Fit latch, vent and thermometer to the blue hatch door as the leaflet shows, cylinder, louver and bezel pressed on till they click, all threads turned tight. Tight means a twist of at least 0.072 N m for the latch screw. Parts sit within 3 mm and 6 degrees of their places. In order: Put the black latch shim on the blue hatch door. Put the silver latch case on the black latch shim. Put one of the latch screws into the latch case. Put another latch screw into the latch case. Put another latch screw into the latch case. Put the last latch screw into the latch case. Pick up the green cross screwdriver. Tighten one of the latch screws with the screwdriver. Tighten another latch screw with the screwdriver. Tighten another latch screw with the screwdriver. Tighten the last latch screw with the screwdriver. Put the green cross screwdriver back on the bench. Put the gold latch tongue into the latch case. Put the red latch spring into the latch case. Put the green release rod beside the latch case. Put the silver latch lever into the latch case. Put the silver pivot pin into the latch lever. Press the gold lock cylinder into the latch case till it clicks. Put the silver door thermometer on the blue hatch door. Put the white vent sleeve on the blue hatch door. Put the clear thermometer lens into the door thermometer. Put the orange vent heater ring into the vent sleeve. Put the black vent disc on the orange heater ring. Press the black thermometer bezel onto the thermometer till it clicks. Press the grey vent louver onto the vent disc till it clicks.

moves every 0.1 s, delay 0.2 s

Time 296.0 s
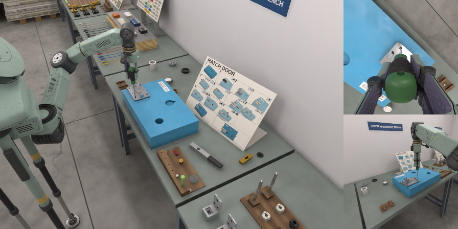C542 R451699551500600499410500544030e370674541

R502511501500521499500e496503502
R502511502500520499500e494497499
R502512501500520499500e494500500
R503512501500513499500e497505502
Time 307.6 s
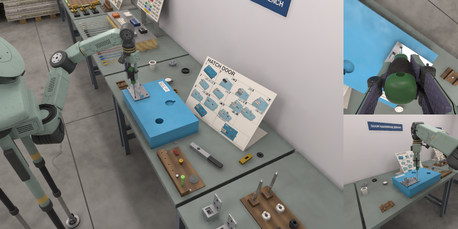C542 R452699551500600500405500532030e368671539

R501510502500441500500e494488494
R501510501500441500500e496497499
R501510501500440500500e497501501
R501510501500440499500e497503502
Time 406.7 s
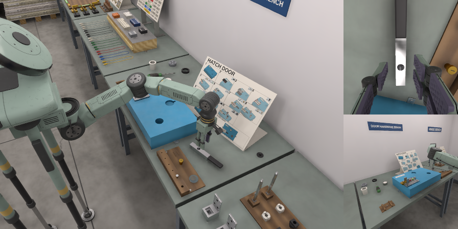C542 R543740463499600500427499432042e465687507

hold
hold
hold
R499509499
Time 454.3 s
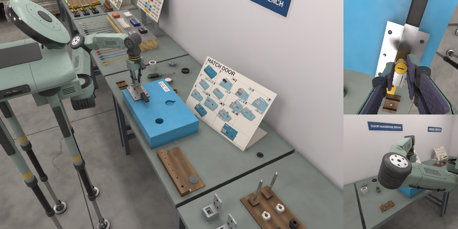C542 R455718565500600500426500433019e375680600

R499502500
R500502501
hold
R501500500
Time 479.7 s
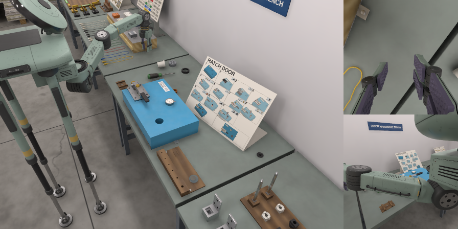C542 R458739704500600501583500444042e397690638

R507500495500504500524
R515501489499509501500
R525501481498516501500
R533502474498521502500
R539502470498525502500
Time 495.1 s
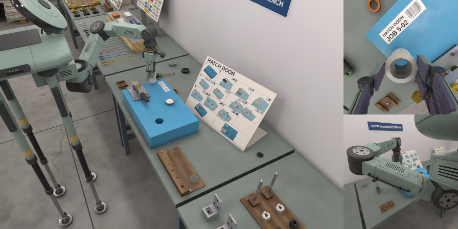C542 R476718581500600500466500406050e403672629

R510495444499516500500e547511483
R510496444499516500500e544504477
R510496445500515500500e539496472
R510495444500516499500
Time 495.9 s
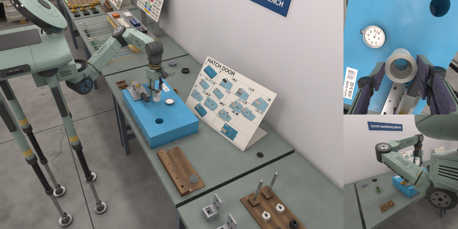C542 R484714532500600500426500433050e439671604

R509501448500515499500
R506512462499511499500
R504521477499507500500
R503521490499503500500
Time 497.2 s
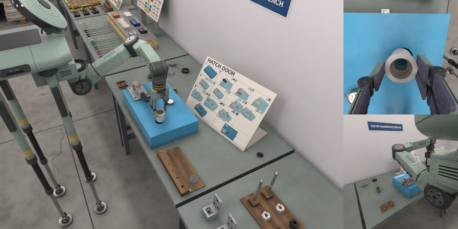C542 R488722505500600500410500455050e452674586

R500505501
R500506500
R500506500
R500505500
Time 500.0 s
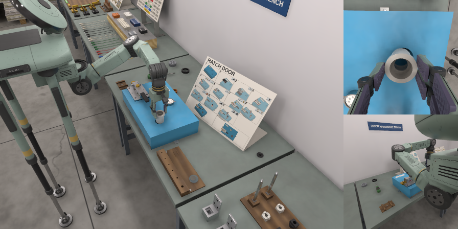C542 R488724505501600500410500455050e452675587

R499502500
R498502500
R498502501
R499502502
R501502502
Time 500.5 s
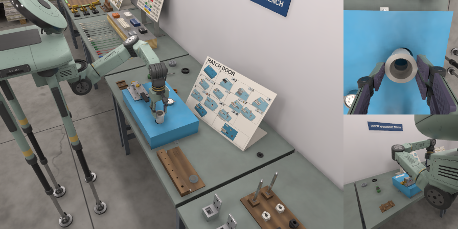C542 R488724505501600500410500455050e452675587

R502502502
R503502502
R503502500
R502502498
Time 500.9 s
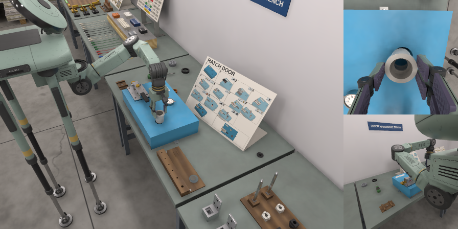C542 R488724505500600500410500455050e452675588

R501502497
R499502498
R498502498
R497502499
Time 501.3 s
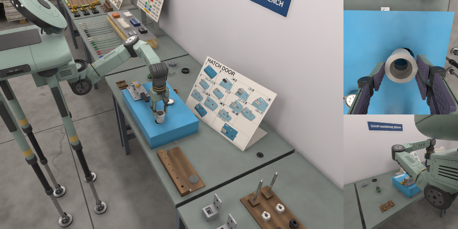C542 R489724505500600500411500455050e452675587

R498502500
R499502501
R501502502
hold
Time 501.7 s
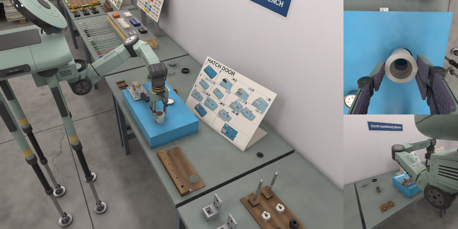C542 R488724505501600500410501455050e452675587

hold
hold
R501498500
R501495500
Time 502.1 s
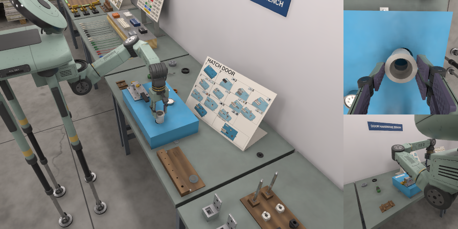C542 R488724505500600500410500455050e452675587

R500493500
R499494500
R500496499
hold
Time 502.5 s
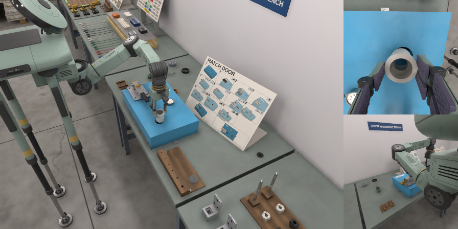C542 R488722505500600500410500455050e452674587

R500500500
hold
hold
R499502501
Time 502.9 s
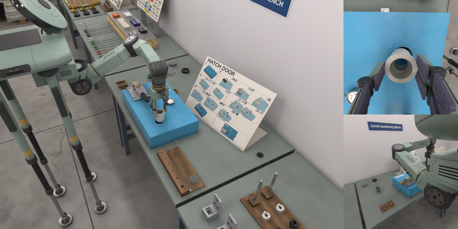C542 R488721505500600500411500455050e452674587

R498503502
R499504502
R500505501
R500506500
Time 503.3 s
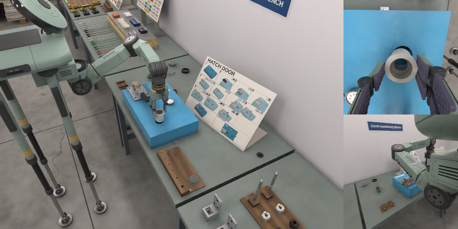C542 R488723506500600500411500455050e452674588

R500506500
R500506500
R500500500
hold
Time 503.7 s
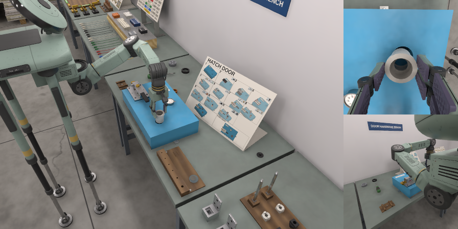C542 R488724505501600500410500455050e452675588

hold
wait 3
R499501500
R499502500
hold
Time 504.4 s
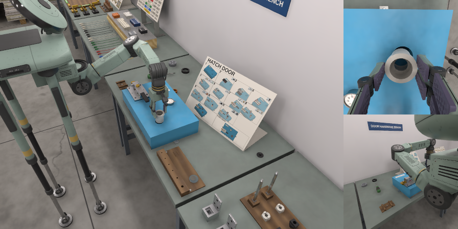C542 R488724505500600500410500455050e452675588

R500502501
hold
R501502502
R502502501
hold
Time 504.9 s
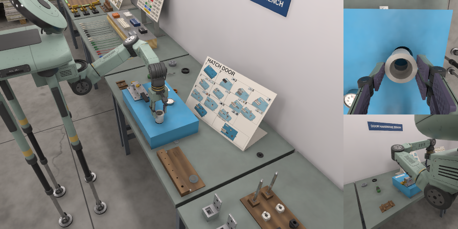C542 R487724506500600500410500456050e452675588

R501502499
hold
R500502499
R499502499
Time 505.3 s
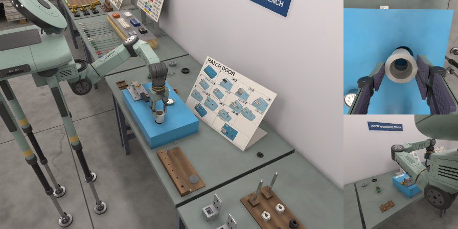C542 R488724506500600500411500455050e452675588

hold
R499502500
hold
R500502500
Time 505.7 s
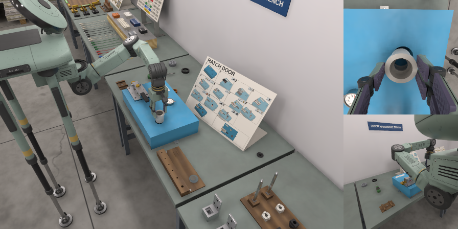C542 R488724505501600500411501455050e452675588

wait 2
R499502500
R498502500
hold
R499502502
R501502502
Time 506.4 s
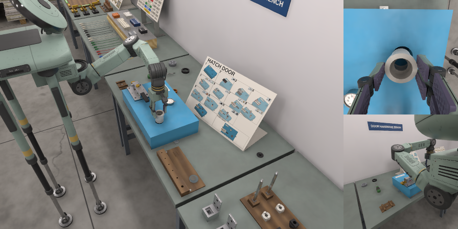C542 R487724505501600500410501455050e452675588

R502502502
R503502501
R503502500
R502502498
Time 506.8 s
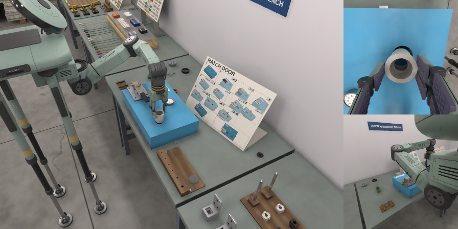C542 R487724506500600500410500455050e452675588

hold
R499502497
R498502497
R498502499
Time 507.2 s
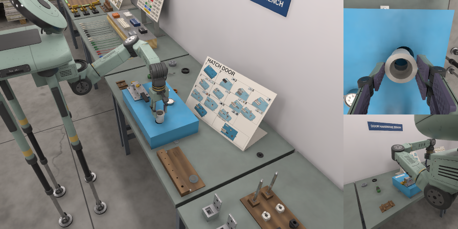C542 R488724506500600500411500455050e452675587

R498502501
hold
R501502501
hold
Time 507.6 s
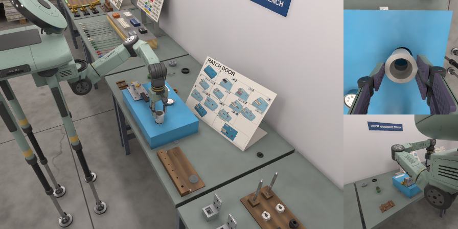C542 R487724505501600500410500455050e452675588

R501502501
hold
hold
R500499501
R500497500
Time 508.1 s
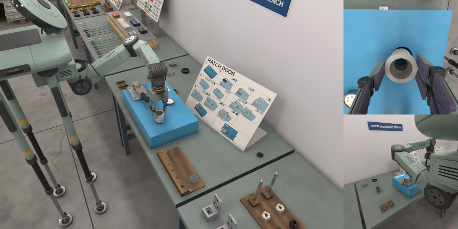C542 R487724505500600500410500455050e452675588

R499497498
R499498496
R499499497
hold
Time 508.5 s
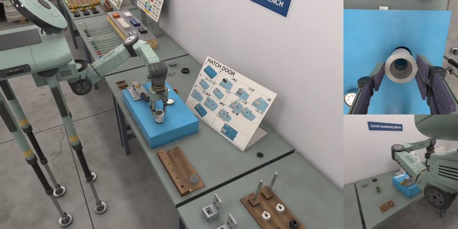C542 R487723505500600500411500455050e452675587

hold
hold
R500501500
R500503500
R500505500
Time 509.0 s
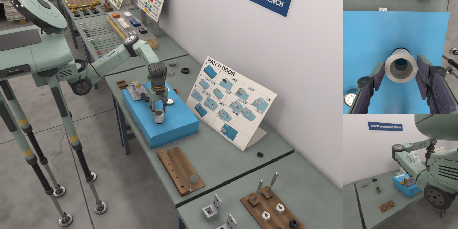C542 R487723504500600500410500455050e452674587

R500506500
R500505500
R500505500
R500505500
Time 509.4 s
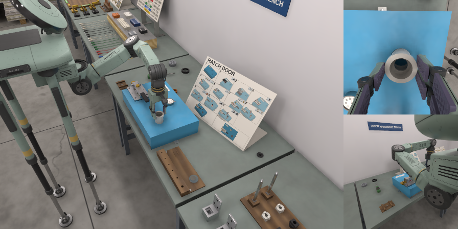C542 R487726504500600500411500455050e452675587

R501505500
R500505500
R500505500
R500505500
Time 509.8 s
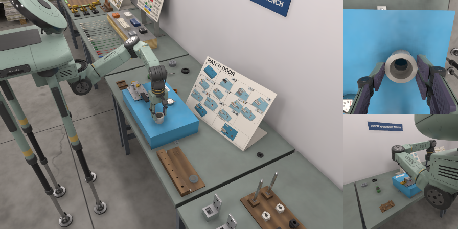C542 R487728504500600500411500455050e453676587

R500506500
R500506500
R500505500
R500505500
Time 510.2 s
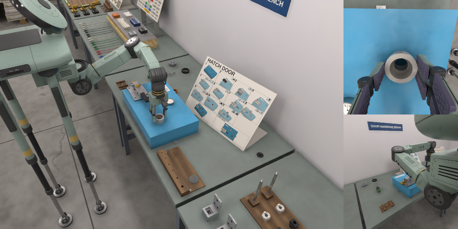C542 R487730504500600500411500455050e453678588

R500505500
R500505500
R500505500
R500505500
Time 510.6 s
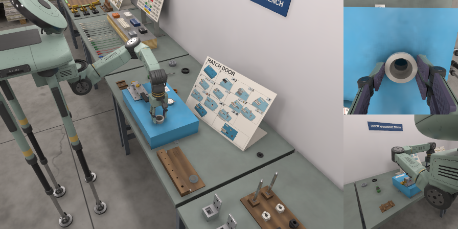C542 R487733504500600500411500455050e453678588

R500505500
R500505500
R500505500
R500504500
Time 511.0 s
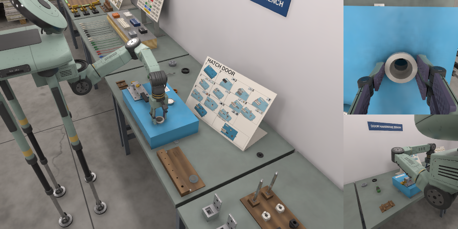C542 R487735504500600500411500455050e454679588

R500500500
hold
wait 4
R500500500500500500512
hold
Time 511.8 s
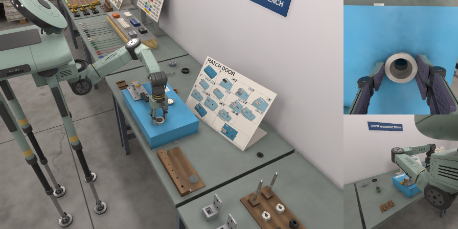C542 R487735504500600500411500455050e454680588

hold
hold
hold
R500495500
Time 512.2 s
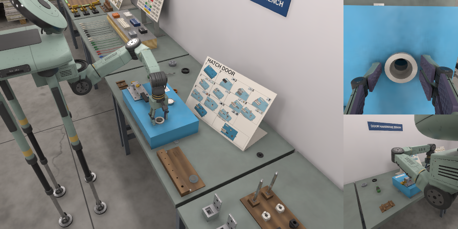C542 R487735504500600500411500455062e454680588

R500487500
R499480500
R500475500
R500477500
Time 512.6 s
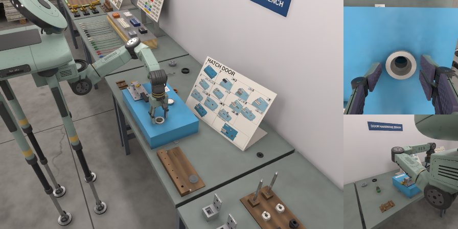C542 R487730504500600500410500455062e453677588

R500483500
R500491500
hold
hold
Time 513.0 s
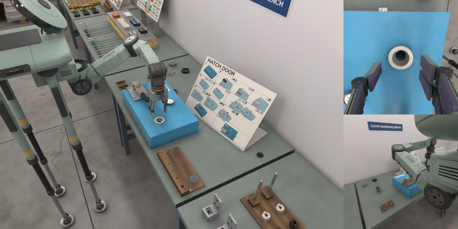C542 R487723504500600500411500455062e452674587

R500500500
B502497500
B508491500
B516482500
B523474500
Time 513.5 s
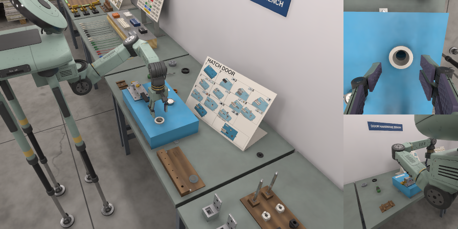C542 R489722504500600500410500455062e454674586

B528469500
B531465500
B532464500
B531465500
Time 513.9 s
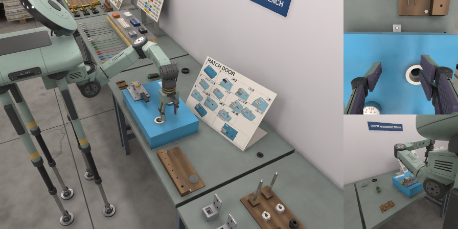C542 R505722497500600500411500455062e470674580

B527469500
B521476500
B514484500
B507492500
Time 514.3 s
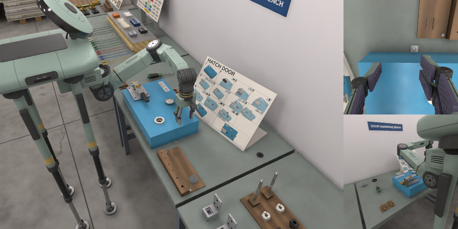C542 R522723490500600500411500455062e487674573

hold
hold
hold
hold
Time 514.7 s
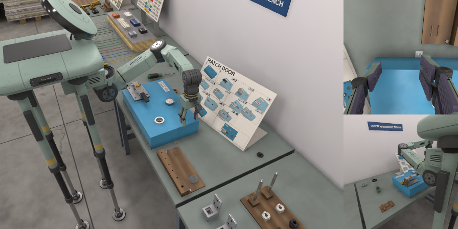C542 R524722489500600500410500455062e489674571

hold
hold
R500503491
R501508480
R503513466
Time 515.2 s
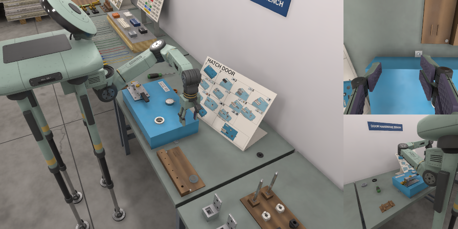C542 R524723489500600500411500455062e489674572

R504517455
R503519449
R503520446
R504521445
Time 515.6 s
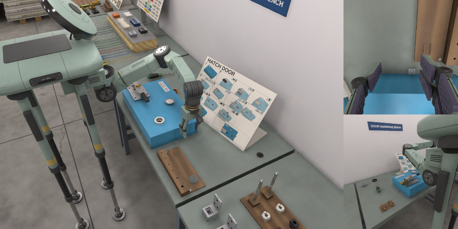C542 R526730470500600500410500455062e496677554

R504521445
R504520445
R504520447
R503517454
